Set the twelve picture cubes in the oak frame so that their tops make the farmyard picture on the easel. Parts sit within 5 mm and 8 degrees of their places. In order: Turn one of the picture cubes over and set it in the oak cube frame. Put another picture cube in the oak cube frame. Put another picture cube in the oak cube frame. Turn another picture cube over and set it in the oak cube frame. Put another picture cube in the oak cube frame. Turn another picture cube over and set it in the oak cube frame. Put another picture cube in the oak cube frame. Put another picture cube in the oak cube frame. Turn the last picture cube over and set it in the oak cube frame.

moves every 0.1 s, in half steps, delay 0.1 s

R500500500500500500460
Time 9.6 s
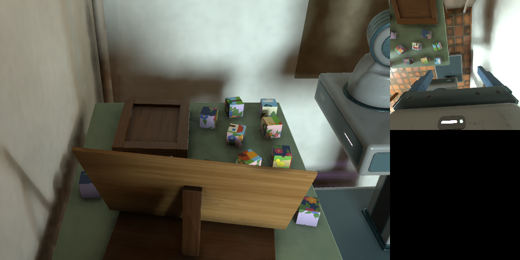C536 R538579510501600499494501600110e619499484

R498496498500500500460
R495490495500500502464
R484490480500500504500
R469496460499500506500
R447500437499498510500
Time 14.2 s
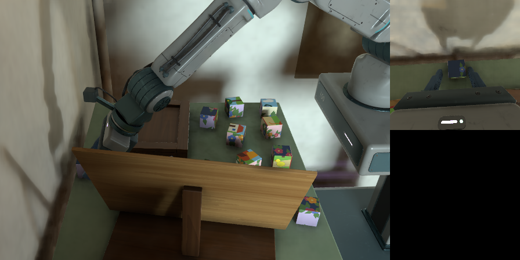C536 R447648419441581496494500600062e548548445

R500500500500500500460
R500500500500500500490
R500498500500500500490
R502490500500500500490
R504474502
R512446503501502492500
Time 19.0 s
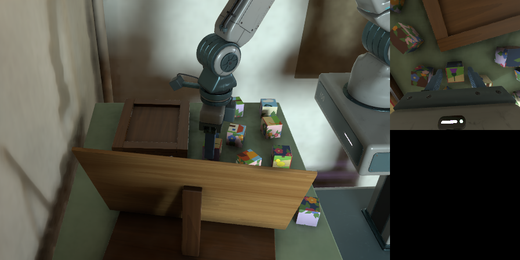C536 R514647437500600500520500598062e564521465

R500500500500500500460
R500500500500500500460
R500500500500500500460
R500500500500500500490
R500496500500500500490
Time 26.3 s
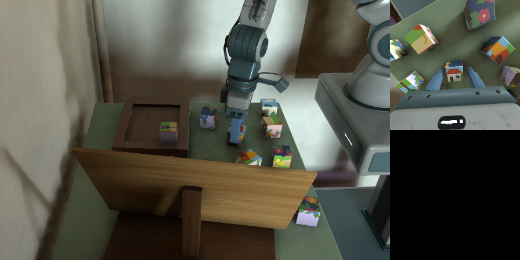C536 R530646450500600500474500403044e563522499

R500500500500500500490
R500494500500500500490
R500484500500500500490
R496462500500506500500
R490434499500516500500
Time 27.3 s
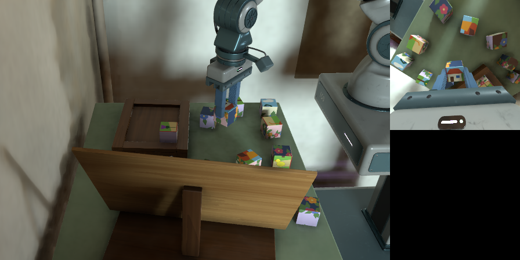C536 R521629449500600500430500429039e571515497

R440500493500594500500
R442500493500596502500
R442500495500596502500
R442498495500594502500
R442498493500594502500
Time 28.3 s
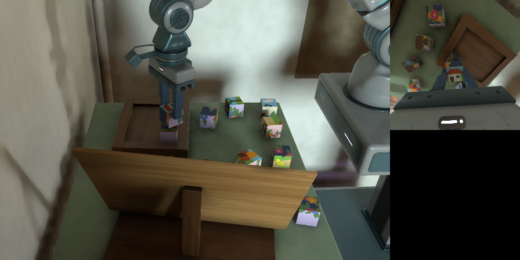C536 R489629446500600500448500585039e558525480

R452500494500578500500
R464498496498560502500
R480500498498536502500
R492498499500516500500
hold
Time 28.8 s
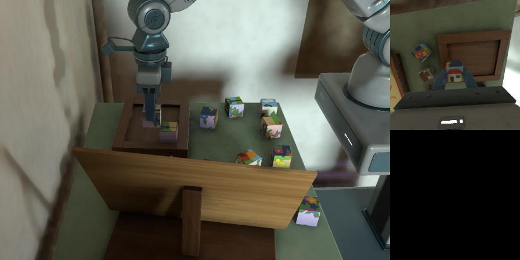C536 R479630444500600500501500600039e552530473

hold
hold
hold
R498506502
R494512503498500498500
R496518501
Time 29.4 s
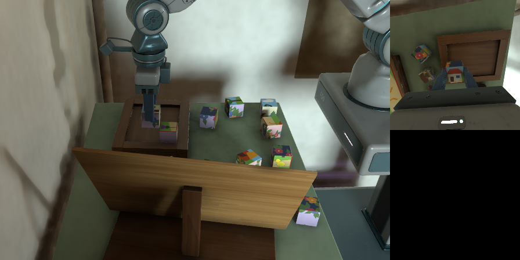C536 R479630445501600500502500600039e552531473

R498520500
R504524498
R506526501
R504522500
R504518499
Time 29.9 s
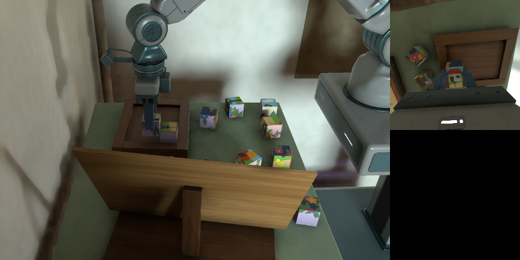C536 R479637445501600499502501600039e550534473

R502520498
R500520498
R500514496
R501508494
R500504496
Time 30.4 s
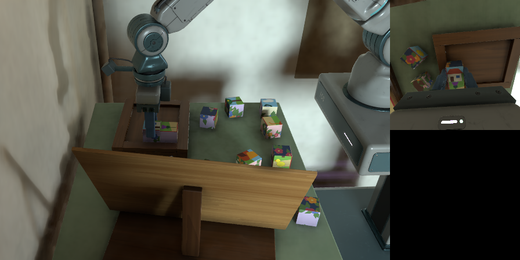C536 R479641444501600499502501600039e548536472

R500504496
hold
hold
R500500496498500500523
hold
hold
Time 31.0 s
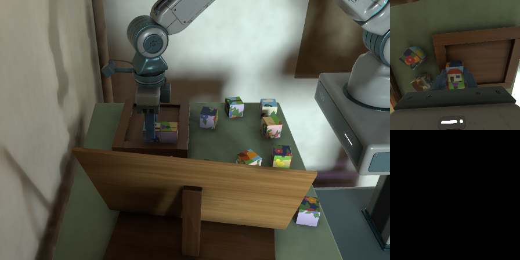C536 R479642444501600500502500600041e548536472

hold
R500498502
R502488502
R506476503500496500500
R526468505500482498500
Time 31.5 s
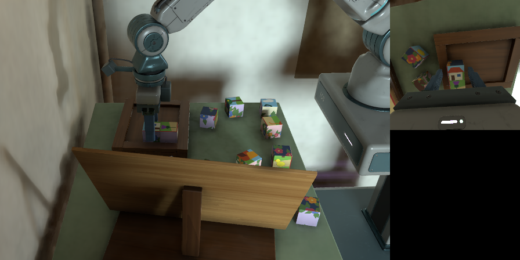C536 R479640444501600499502501600062e548535472

R551470510503466494500
R584480518503442492500
R612494522503422488500
R628500526508410487500
R632500526509406489500e558450523
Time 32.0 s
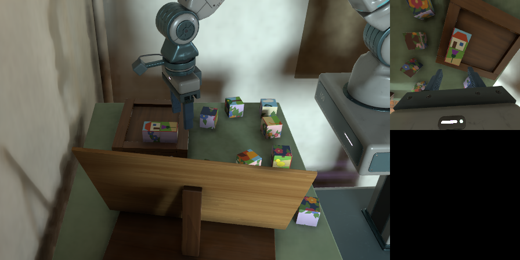C536 R500635448507600504453500588062e558525477

R634500526511406489500
R636500529513406492500
R634500524513406494500
R630500526513408495500
R610504524512424497500
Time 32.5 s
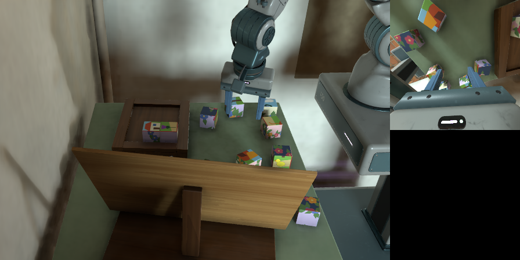C536 R537635456503598520402499518062e577511480

R585508516510442499500
R549514508506466499500
R522516503502486498500
R506512501500496498500
hold
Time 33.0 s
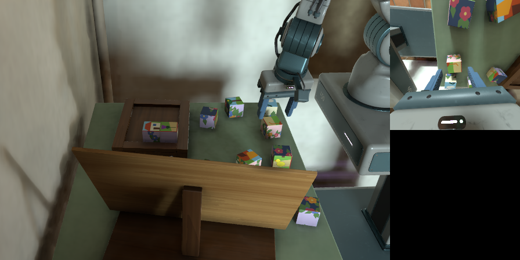C536 R553638459495597525402500479062e588506478

hold
hold
R498506504
R499516506
R499530506
R500540504
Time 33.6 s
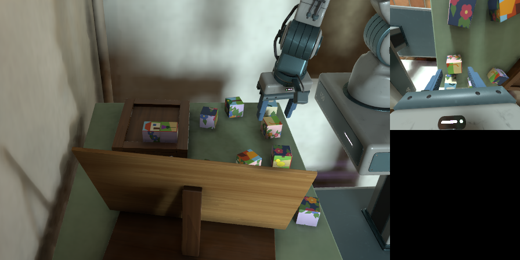C536 R553640460495597525402500479062e586507477

R500534502
R500522500
hold
R500502500
hold
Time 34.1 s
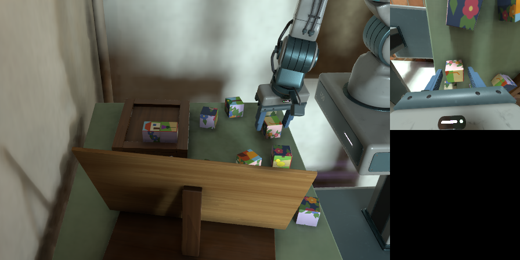C536 R553647460495597525402500479062e578510475

hold
R500500500500500500460
R500500500500500500460
R500500500500500500460
R500500500500500500490
R500494500500500500490
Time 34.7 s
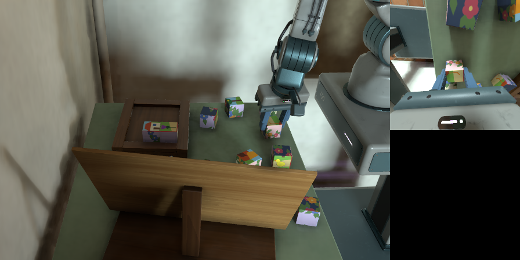C536 R553647460495597525402500479039e578510475

R500486500500500500490
R498466500500504500500
R492438501500512500500
R480430500500530500500
R466440498500552500500
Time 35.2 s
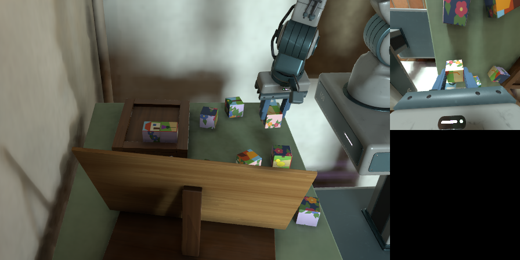C536 R551637460496597526401500486039e586507478

R454462496500570500500
R446484497500582500500
R442498497500588500500
R440500497498590500500e442528511
R442500495498588502500e448528512
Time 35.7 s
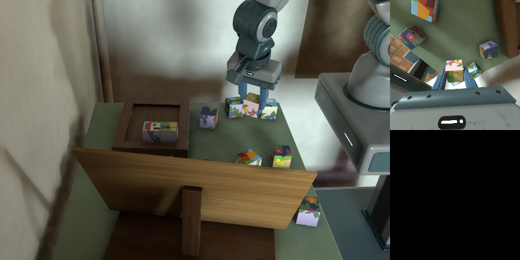C536 R537630459515596522417500556039e581509479

R442500497500588502500
R442500497500590500500
R442500497498590500500
R440500497498590502500
R440500495500588502500
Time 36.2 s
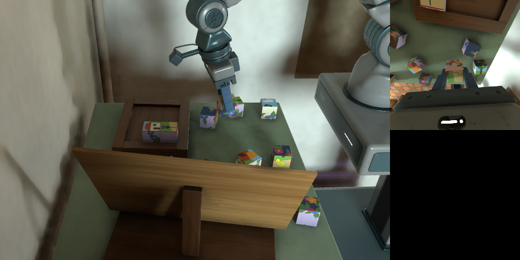C536 R521630458526596503488500599039e569516482

R442500495500588502500
R442500495498590502500
R442498495498590502500
R442498497500590500500
R442500497500588500500
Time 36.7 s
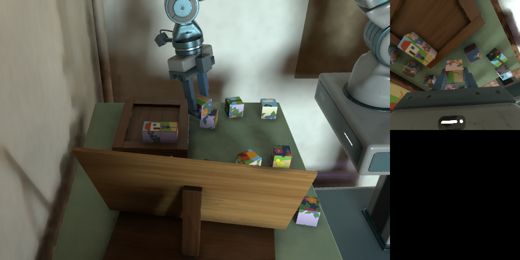C536 R505630456519597483567500574039e563520482

R442500495498588502500
R446500495500582502500
R454498496500572502500
R466498498500554502500
R480498500500532502500
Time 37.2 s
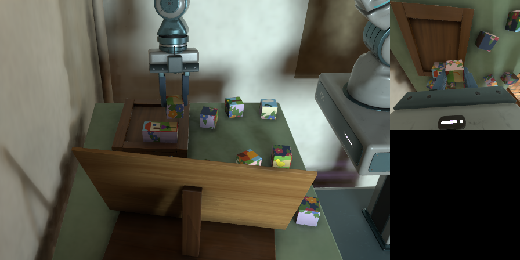C536 R491630455502597474600500508039e561522478

R490500499500514500500
R498500500500504500500
hold
hold
hold
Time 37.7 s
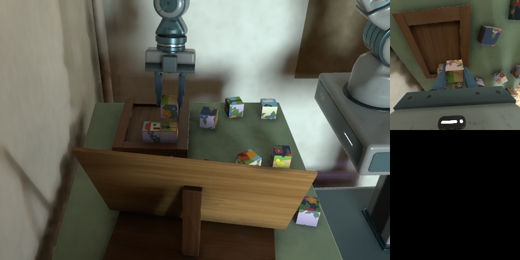C536 R489630455499597474600500498039e561522477

R498506502
R496510501498500498500
R496516501
R500522500
R500524498
R500526496
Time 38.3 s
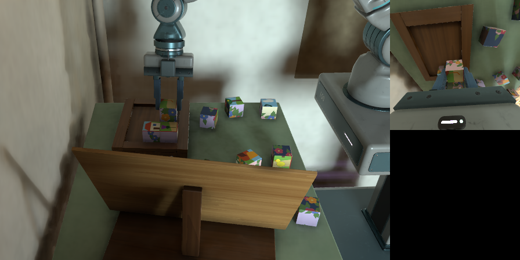C536 R488634455500596474600499498039e559524478

R501524494
R501520494
R500518498
R502520498
R504516498
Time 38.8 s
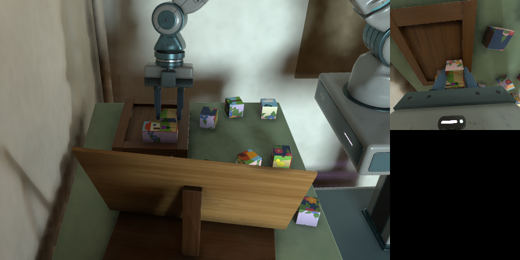C536 R489640454500597474600499498039e556526477

R506508499
R504504498
R502504498
hold
hold
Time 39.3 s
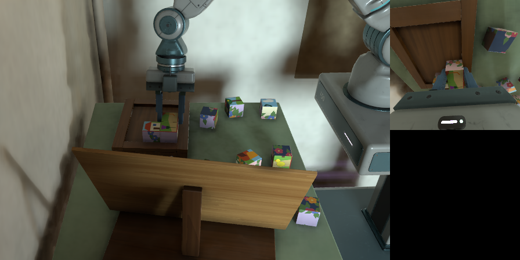C536 R489642454500596474600499498039e555527477

R502502498500500500523
hold
hold
hold
R500498502
R500488500
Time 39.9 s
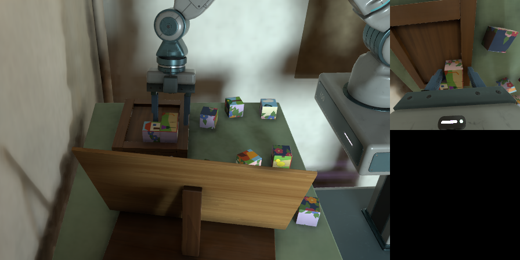C536 R490643454500596474600499498062e555527477

R500474500500496500500
R504462502498484500500e512488516
R505460505498468500500
R509472507496446500500
R513490506494428497500
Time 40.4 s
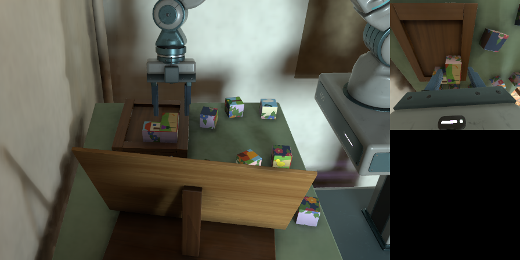C536 R490635454503596473599500510062e558525480

R517500510495416495500
R517500510495410495500
R517502510497408494500
R517502510497408494500
R517500510497410494500
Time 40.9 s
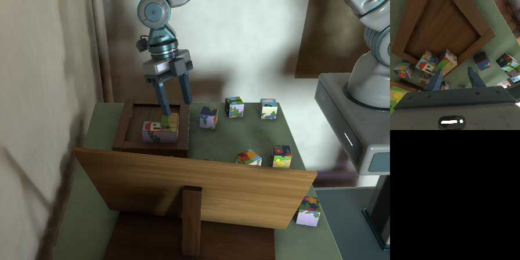C536 R494634457526594480563499578062e552531484

R519500510499410492500
R519500510501408492500
R517500508501408492500
R517500510503408492500e498502484
R517500510505408493500e504496484
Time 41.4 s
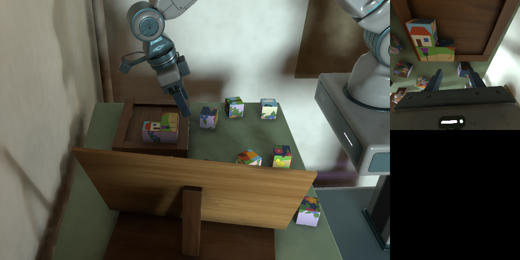C536 R499634460539592508480500598062e548535480

R517500510505410493500
R517498508507410495500
R517498510507408495500
R517500510509408495500
R517500510508410497500
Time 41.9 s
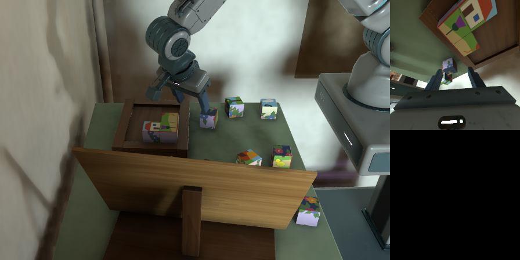C536 R504634462522589541412500548062e552530476

R517498508508410499500
R517498510508410501500
R517498510508408501500e553454513
R517498510508408503500e556456517
R517500512505410505500e560458517
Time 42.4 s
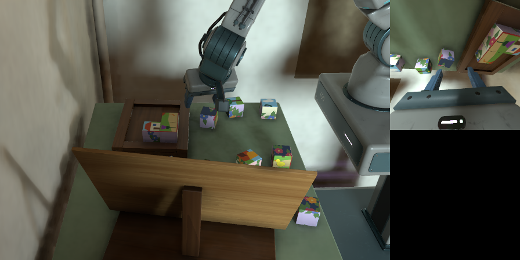C536 R508634465481585549407500463062e565519476

R517500510505412505500e560462517
R517500510505414505500e554468521
R513504508503428504500e540478523
R511508505501444504500e521490525
R506512503502466502500
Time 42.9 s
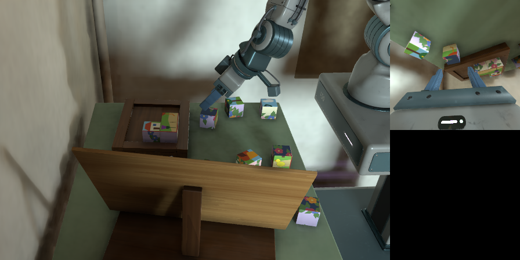C536 R513634468447582522462500407062e579510481

R502514502500484502500
R500512500
hold
hold
hold
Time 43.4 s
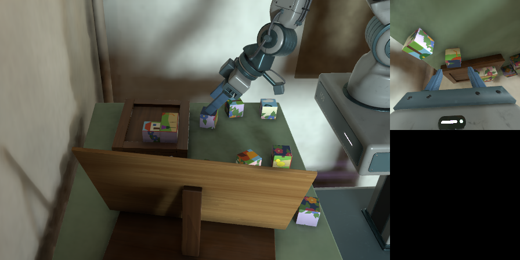C536 R514637468443581513478500402062e578510485

R500502502
R502508502500502500500
R502520502
R500530502
R500536502
R500534500
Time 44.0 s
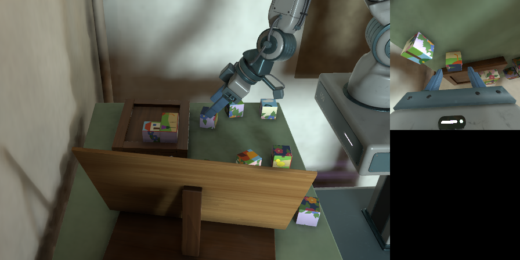C536 R514641469443581513477500403062e574513486

R500524500
R500512500
hold
hold
hold
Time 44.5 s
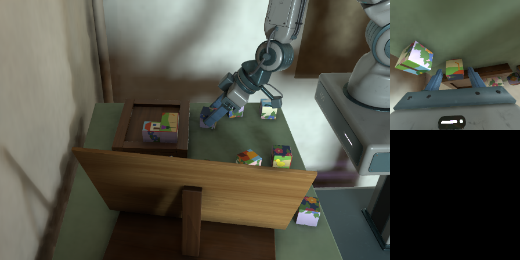C536 R514647469443581513477500403062e567517487

R500500500500500500460
R500500500500500500460
R500500500500500500460
R500500500500500500490
R500494500500500500490
R500482500500502498490
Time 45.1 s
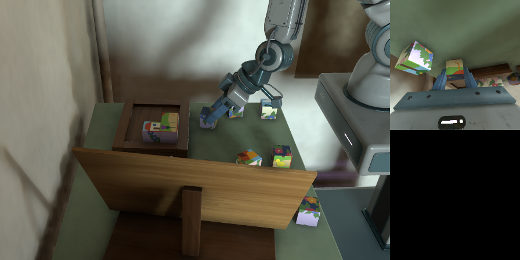C536 R514647469443581513477500403039e567517487

R504474498501504494500
R506470497497506488500
R509476495496510483500
R509486493494510479500
R509496493493512477500
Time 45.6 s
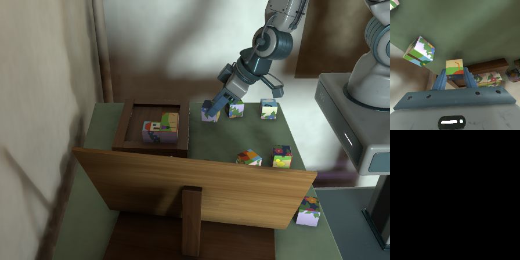C536 R515641468450585515472500404039e576511483

R511500493491514475500
R513502492489514472500
R515502490488514470500
R519502490484518466500
R524502487479524459500
